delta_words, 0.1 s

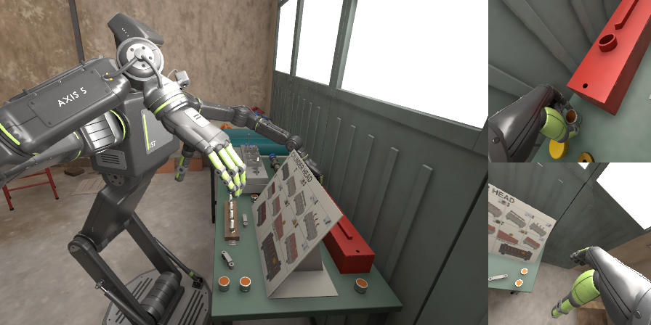R -59 215 401, -1 100 -1, 97 1 -24, 96, tips 15 -12 123, 21 106 124, 4 106 125, -13 107 122, -28 104 102. L 335 550 981, 4 100 -2, -90 4 43, 15, tips 15 -24 124, 15 -65 125, 6 -44 73, -10 -41 65, -22 -39 59. Base. Camera 1403, 1 40 92, 100 -3 0

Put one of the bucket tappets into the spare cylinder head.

R right 0t500500500i500500500m500500500r500500500l500500500 L left 10 up 19 away 4 close 15t501483495i502514496m500500497r500500497l501500497
